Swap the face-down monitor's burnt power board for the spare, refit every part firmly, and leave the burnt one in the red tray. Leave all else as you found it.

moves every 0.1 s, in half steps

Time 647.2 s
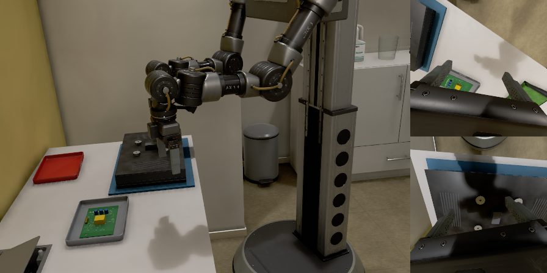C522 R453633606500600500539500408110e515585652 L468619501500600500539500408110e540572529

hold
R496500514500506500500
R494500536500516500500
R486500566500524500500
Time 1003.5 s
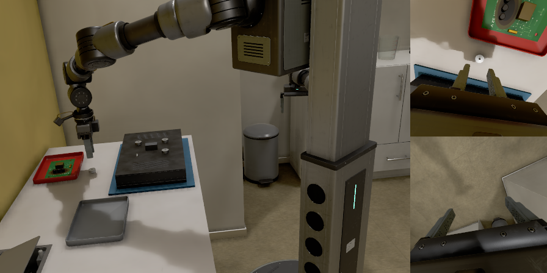C522 R595658704500600500401500511110e606608628 L388645579501600500474500597038e421544537

L489568497501394502500
L498544501499418503500
L503522501498458501500
hold
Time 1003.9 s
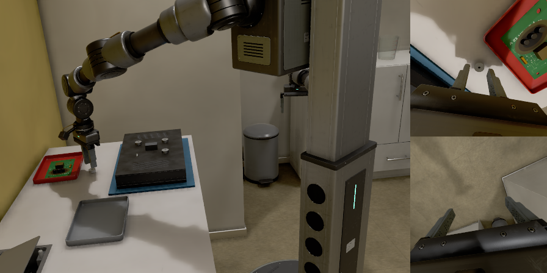C522 R595658704500600500401500511110e606608628 L388653579500600500434500575038e425553542

L500500500500500500500
hold
hold
L501516502500462500500
L502532503500424500500
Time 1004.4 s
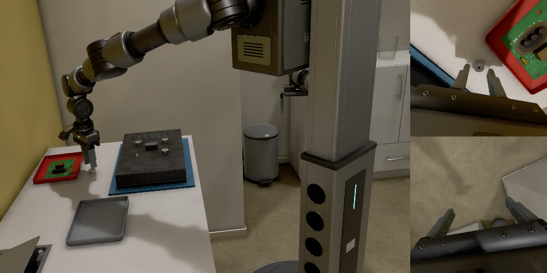C522 R595658704500600500401500511110e606608628 L387654579500600500429500570038e426554543

L502540503500400500500
L501534502501404502500e534532545
L500520500501434502500e520518523
Le507506508
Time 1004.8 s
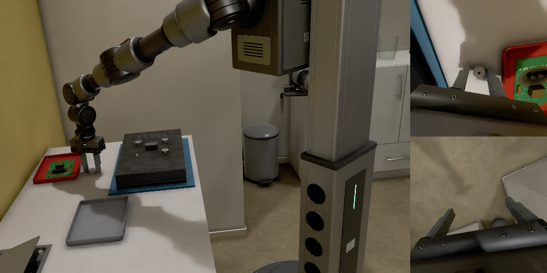C522 R595658704500600500401500511110e606608628 L388660579500600500402500518038e433560551

Le500500504
hold
hold
hold
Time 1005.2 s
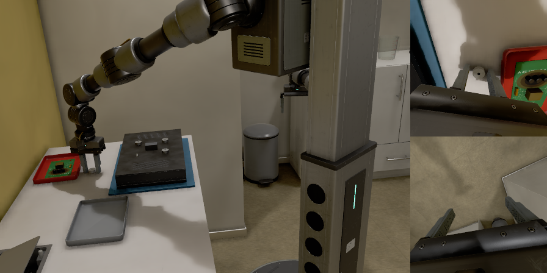C522 R595658704500600500401500511110e606608628 L388660579500600500401500516038e433560551

hold
L500500500500500500482
Le500498500
hold
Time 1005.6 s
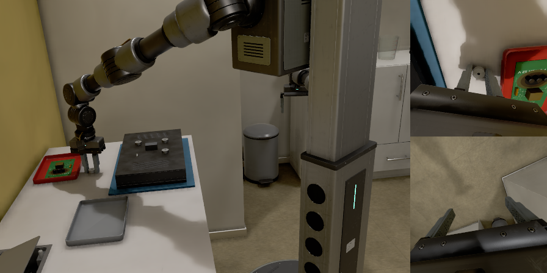C522 R595658704500600500401500511110e606608628 L388660579500600500401500516024e433560552

hold
L502496499500498500500
L502478499499492498500
L502454499499482498500
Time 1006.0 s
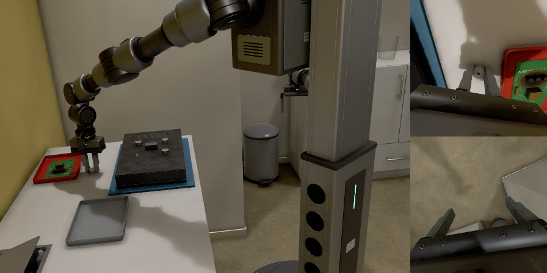C522 R595658704500600500401500511110e606608628 L388659579500600500401500514024e431559549

L500426500500466500500
L506410499500452500500
L527406498500444500500
L555416498502442499500e468470422
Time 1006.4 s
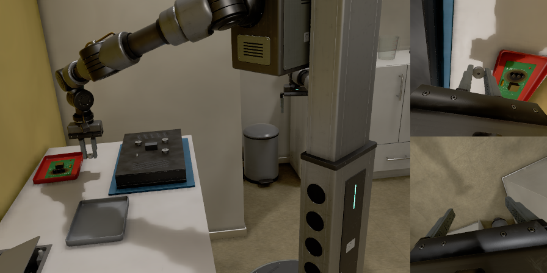C522 R595658704500600500401500511110e606608628 L389644579500600500401500486024e423552534

L581442496500442500500e476476431
L600470497501442497500e484480449
L612494497501442497500e490484467
L614500496501442497500e492484482
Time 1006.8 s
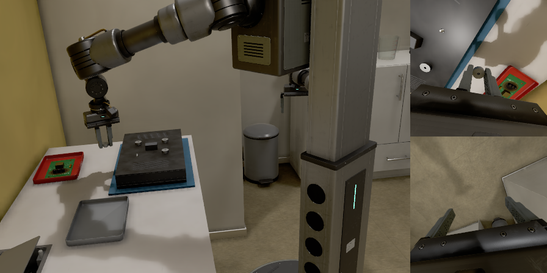C522 R595658704500600500401500511110e606608628 L406636579499600501413499450024e419548523

L606504495498442497500e494484494
L596502497500442496500e496484505
L577502497501442497500e498488508
L559502498499446498500e501498509
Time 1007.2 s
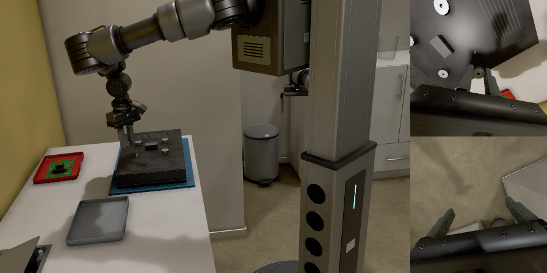C522 R595658704500600500401500511110e606608628 L424636578499600500439500421024e418545522

L534502499499464498500
hold
L502500499
hold
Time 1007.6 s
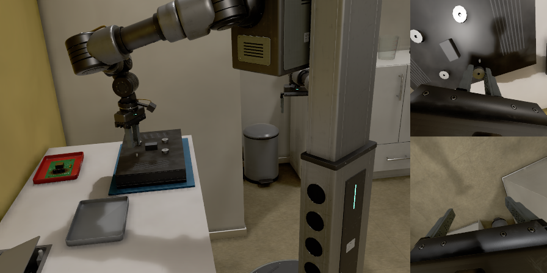C522 R595658704500600500401500511110e606608628 L429636578500600500452500412024e418545523

hold
L507514496
L514530492
L512536493
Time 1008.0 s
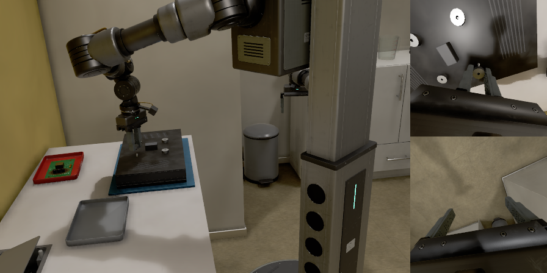C522 R595658704500600500401500511110e606608628 L430640577500600500452500412024e419547523

L505526497
L501514497
hold
L500500500
hold
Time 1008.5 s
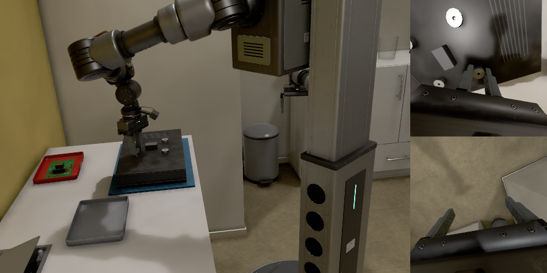C522 R595658704500600500401500511110e606608628 L431642577500600500452500412024e419549523

hold
L500504500
L500506500
L500508500
L500508500
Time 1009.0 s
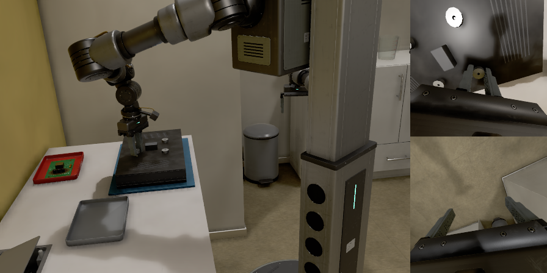C522 R595658704500600500401500511110e606608628 L430643577500600500452500412024e420550523

L500510500
L500508500
hold
L500502500
hold
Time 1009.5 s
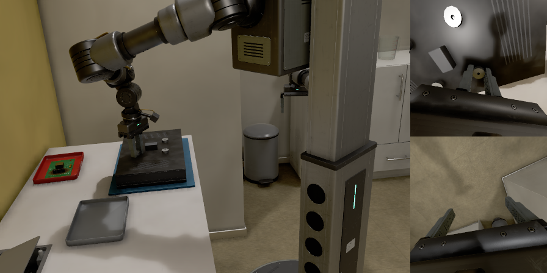C522 R595658704500600500401500511110e606608628 L431645577500600500452500412024e420550523

hold
L500500500500522500500
L500500500500548500500
L500500500500582500500
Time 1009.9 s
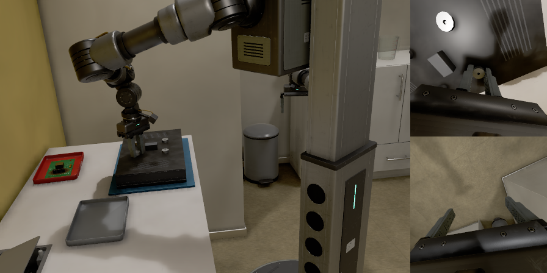C522 R595658704500600500401500511110e606608628 L430645577500600500435500424024e420550523

L500500500500606500500e495482508
L501500502500620500500
L501500502500622500500
L501500502500622500500e495480512
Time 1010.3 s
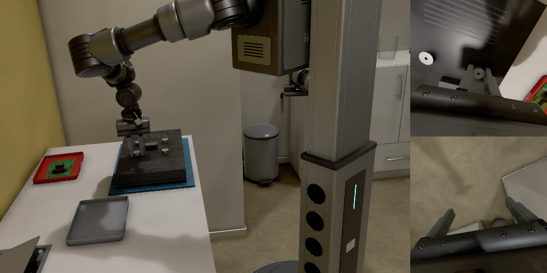C522 R595658704500600500401500511110e606608628 L430645577500600500400500492024e419547525

L501502502500624500500
L503502501500624500500
L503502501500624500500
L503502501500624500500e497480515
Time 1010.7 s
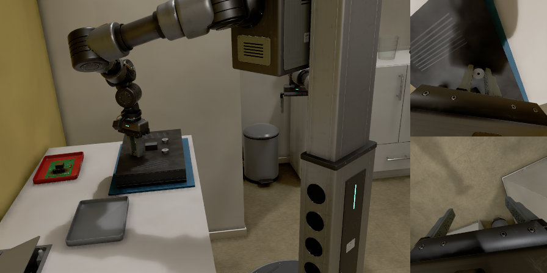C522 R595658704500600500401500511110e606608628 L430645577500600500426500567024e418543526

L503502501500622500500
L503502501500624500500
L504502500500624500500
L504502500499626498500e498478517
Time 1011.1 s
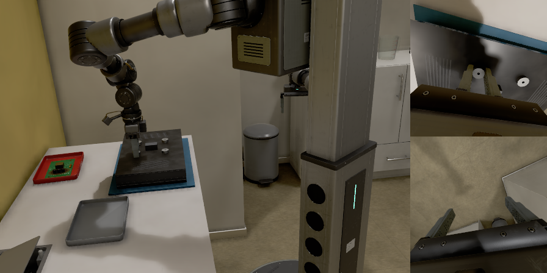C522 R595658704500600500401500511110e606608628 L430645577499600500499500600024e418539529

L504502500499624498500
L504502500499624498500
L503502498500622500500
L502502499500624500500
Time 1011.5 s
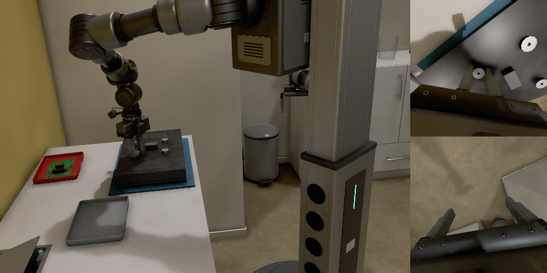C522 R595658704500600500401500511110e606608628 L430645577500600500573500569024e417536532

L502502499500624500500e501492509
L502502499500624500500
L502502499500622500500e500500500
L502502499500624500500e501504502
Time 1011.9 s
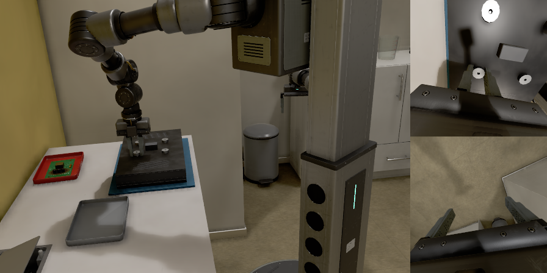C522 R595658704500600500401500511110e606609628 L430645577500600500600500493024e417534534

L502502499500624500500e501508497
L502502499500624500500e501504502
L502502499500624500500e501506497
L502502499500622500500
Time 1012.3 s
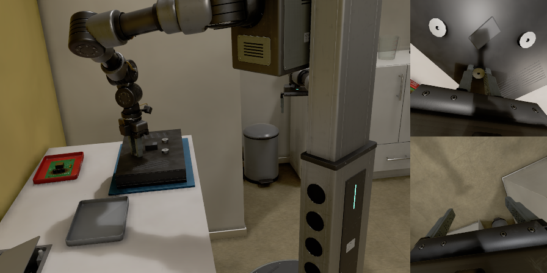C522 R595658704500600500401500511110e606608628 L430645577500600501563500422024e417534533

L502502499500616500500
L502502499498578501500
L502502499498536501500
hold
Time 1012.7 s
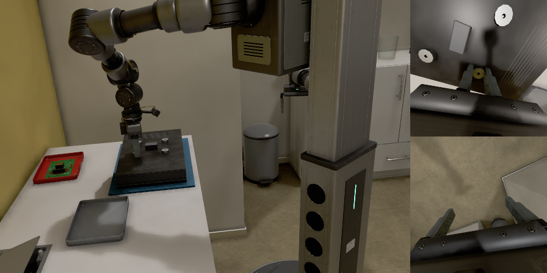C522 R595658704500600500401500511110e606608628 L430645577499600500522500403024e418533535

hold
L500500500500500500500
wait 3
L500500500500476500510
L502500499502450499508
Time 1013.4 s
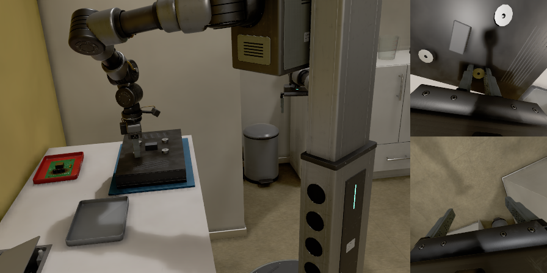C522 R595658704500600500401500511110e606608628 L430645577499600500526500403024e418533535

L502502499502418499500
L500500500500396500500
L499500498499382498500
L500500500500378500500
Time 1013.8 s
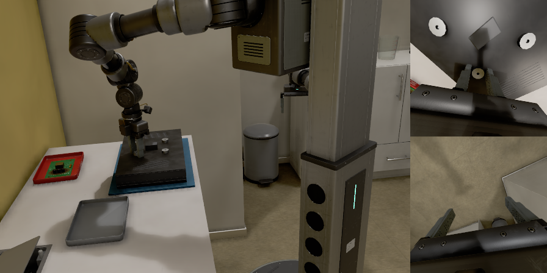C522 R595658704500600500401500511110e606608628 L431645577500600500578500438032e418536531

L500500500500378500500
L500500500500378500500e501516490
L500500500500378500500
L500500500500378500500
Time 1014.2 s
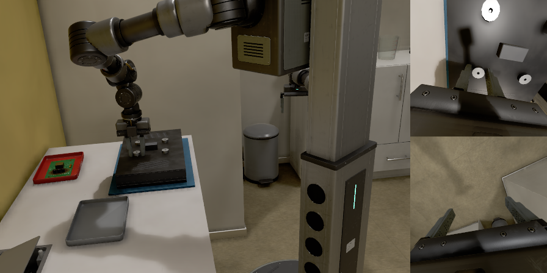C522 R595658704500600500401500511110e606608628 L431645577500600500599500514032e418540529

L500500500500380500500
L500500500500378500500
L500500500500378500500
L500498500500378500500e503514494
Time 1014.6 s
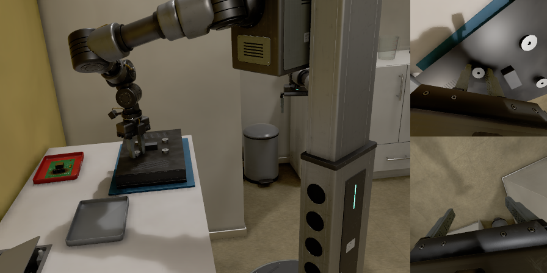C522 R595658704500600500401500511110e606608628 L431645577500600500558500582032e418544526

L500498500500378500500
L502500499500380500500
L500502500500380500500
L500500500500380500500
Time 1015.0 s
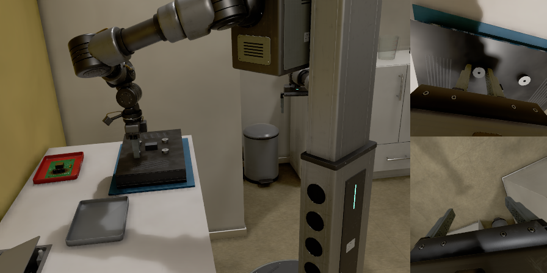C522 R595658704500600500401500511110e606608628 L431645577500600500481500598032e419548524

L500500500500378500500
L502500499499378498500e504512495
L500500500500380500500
L500498500500380500500
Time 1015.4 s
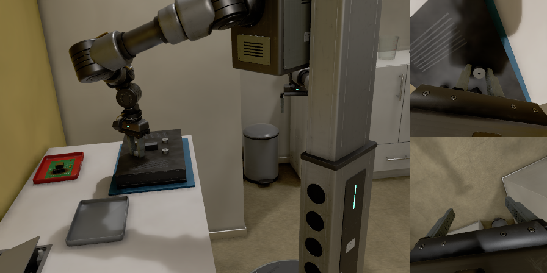C522 R595658704500600500401500511110e606608628 L431645577500600500416500554032e420550523

L500500500500378500500
L500500500499378498500e503512498
L500500500500378500500e499498503
L500500500500380500500
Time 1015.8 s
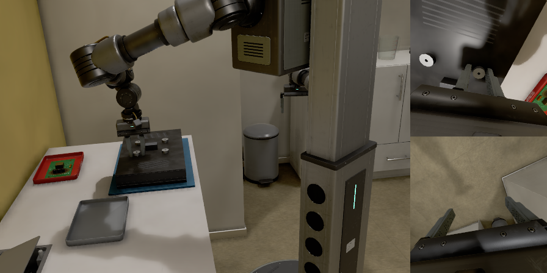C522 R595658704500600500401500511110e606608628 L430645577500600500403500476032e421553522

L500498500500378500500
L500500500500386500500
L500500500500424500500
L500500500500466500500
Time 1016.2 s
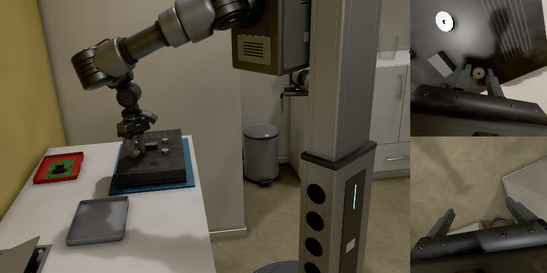C522 R595658704500600500401500511110e606608628 L430645577500600500443500418032e422555521

hold
hold
hold
L500500500500522500488
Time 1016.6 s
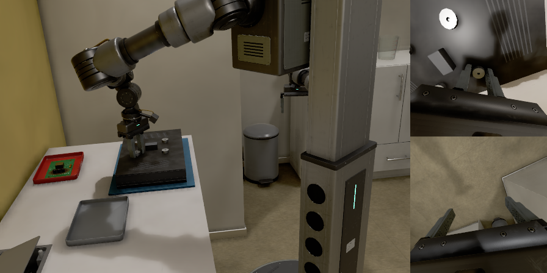C522 R595658704500600500401500511110e606608628 L430645577500600500445500417032e422555521

L500500500500548500500e496488505
L500500500500584500500
L502500499500608500500
L502500499500622500500
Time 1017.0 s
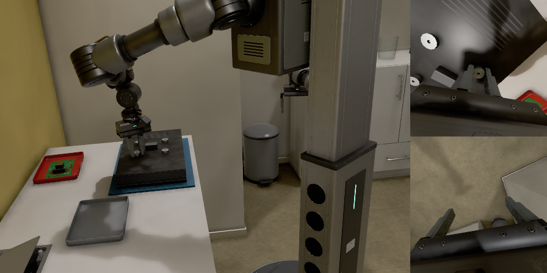C522 R595658704500600500401500511110e606608628 L430645577500600500408500461023e421553522

L502500499500624500500
L502500499500624500500e493478511
L503500501500626500500
L503500501500626500500
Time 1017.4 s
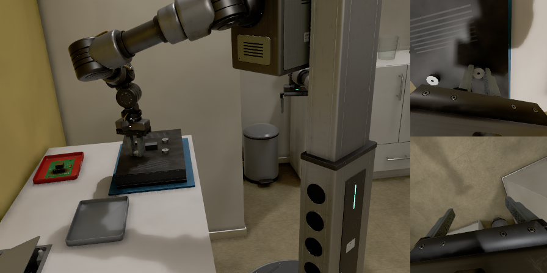C522 R595658704500600500401500511110e606608628 L430645577500600500409500541023e420549523

L503500501500626500500
L503500501500626500500
L503500501500624500500
L503500501500624500500e495478512
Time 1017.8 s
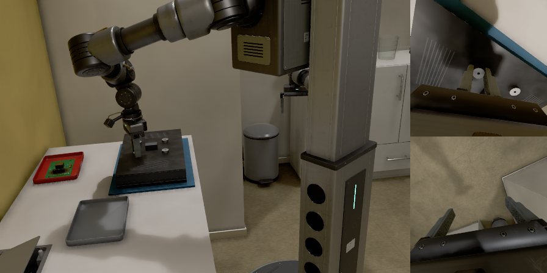C522 R595658704500600500401500511110e606608628 L430645577500600500469500595023e419546525

L503500501500626500500
L502500499500626500500
L502500499500626500500
L502500499500626500500e497480515
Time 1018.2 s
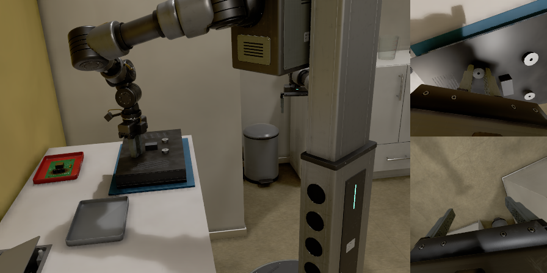C522 R595658704500600500401500511110e606608628 L430645577500600500550500587023e418543527

L502500499500626500500
L502500499500626500500
L502500499500624500500
L502500499500626500500e498476517
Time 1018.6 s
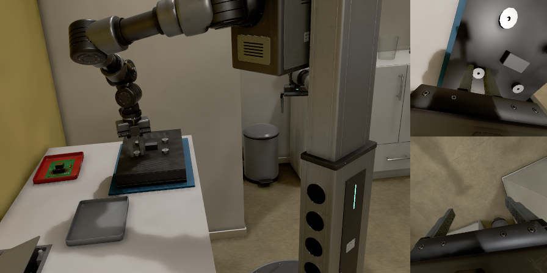C522 R595658704500600500401500511110e606608628 L430645577500600500598500521023e418539530

L502500499500626500500
L502500499500626500500
L502500499500624500500
L502500499500624500500e501492509
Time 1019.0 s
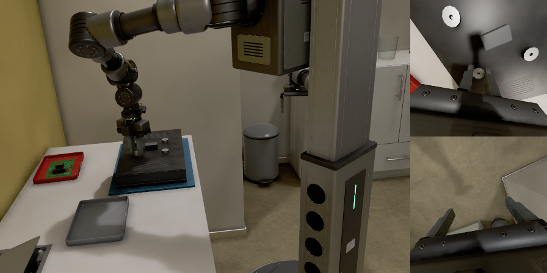C522 R595658704500600500401500511110e606608628 L430645577500600500581500441023e418534533

L502500499500618500500
L502500499500578500500
L502500499500536500500
hold
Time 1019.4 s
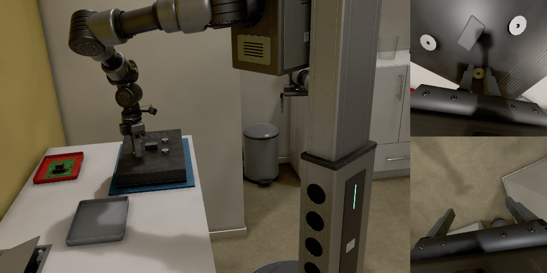C522 R595658704500600500401500511110e606608628 L430645577500600500546500411023e418533534

hold
hold
L502500499500476500509
L502500499500452500500
L502500499500420500500
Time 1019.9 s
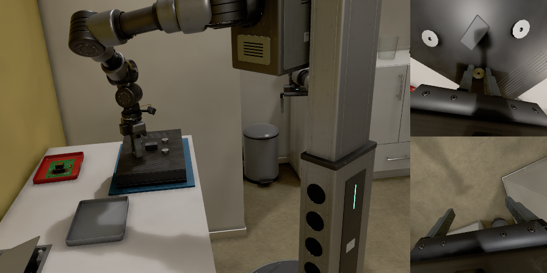C522 R595658704500600500401500511110e606608628 L430645577500600500558500418024e418534534

L500500500500398500500
L498500501500384500500
L498500501500384500500
L499500498500384500500
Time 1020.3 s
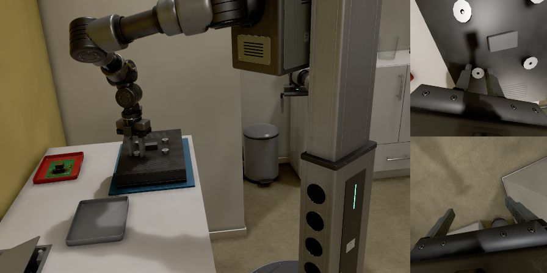C522 R595658704500600500401500511110e606608628 L431645577500600500597500476032e418538530

L500500500500384500500
L500500500500384500500e501514490
L500500500500384500500
L500500500500384500500
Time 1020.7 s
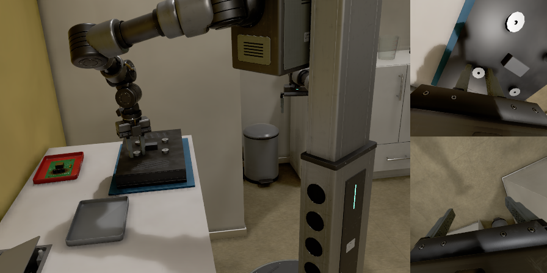C522 R595658704500600500401500511110e606608628 L430645577500600500586499551032e418541528

L500500500500384500500
L500500500498384501500
L500500500498384501500
L500500500500386500500
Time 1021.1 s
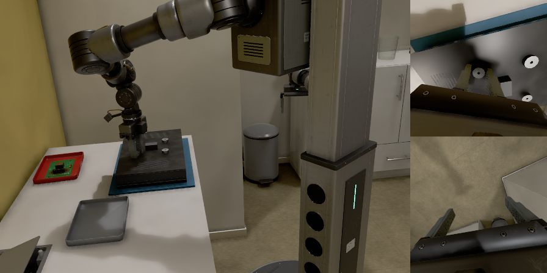C522 R595658704500600500401500511110e606608628 L430645577500600500526500597032e419545526

L500500500500384500500e502512492
L502500499500384500500
L500500500500384500500
L500500500500386500500
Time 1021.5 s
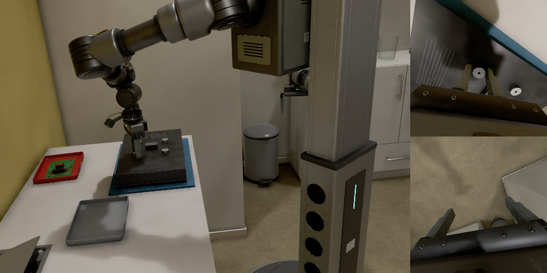C522 R595658704500600500401500511110e606608628 L431645577500600500451500587032e419548524

L500500500500384500500
L500500500500384500500
L501500497500384500500e504512495
L500500500500384500500
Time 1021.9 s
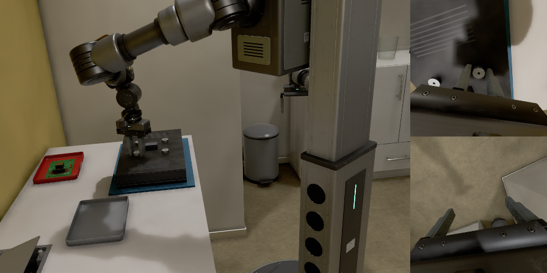C522 R595658704500600500401500511110e606608628 L430645577500600500404500529032e420552522

L500500500500384500500
L500500500499384498500e501502502
L500500500500384500500
L500500500500384500500
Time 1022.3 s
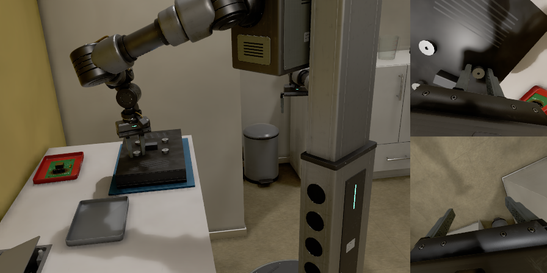C522 R595658704500600500401500511110e606608628 L430645577500600500411500454032e421553522

L502500499500392500500e503510494
L500498500500426500500
hold
L501500502
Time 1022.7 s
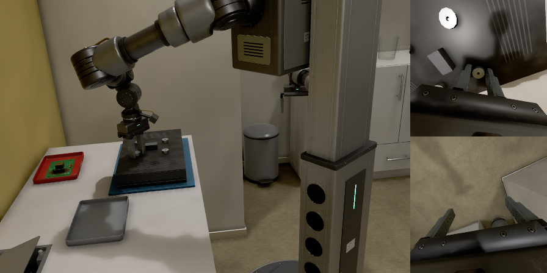C522 R595658704500600500401500511110e606608628 L430645577500600500446500416032e421554522

hold
hold
L500500500500522500488
L500500500500548500500
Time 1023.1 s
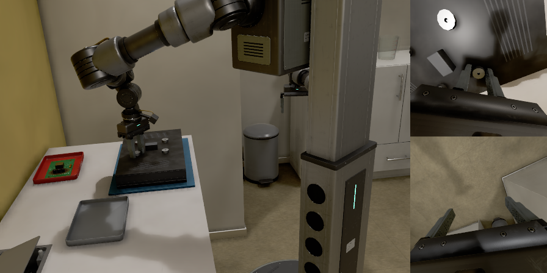C522 R595658704500600500401500511110e606608628 L430645577500600500439500421032e421554522

L500500500500582500500
L500500500500608500500
L500500500500622500500e493480509
L500500500500626500500
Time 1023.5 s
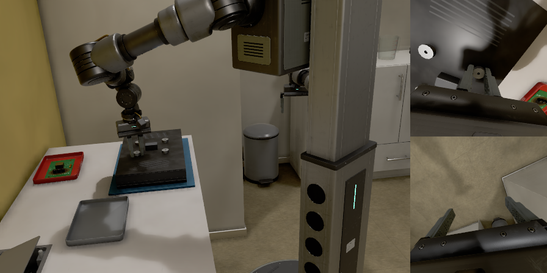C522 R595658704500600500401500511110e606608628 L430645577500600500402500479023e421552522

L500500500500624500500
L502500499500626500500
L502500499500626500500
L502500499500626500500e495478515
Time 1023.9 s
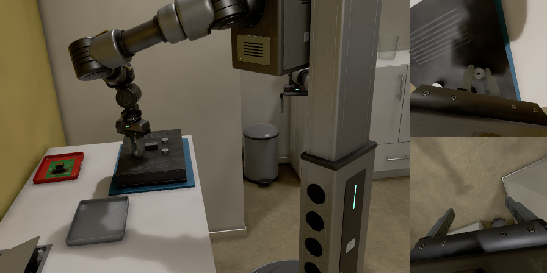C522 R595658704500600500401500511110e606608628 L430645577500600500419500558023e420549524

L503500501500626500500
L503500501500624500500
L503500501500624500500
L503500501500626500500
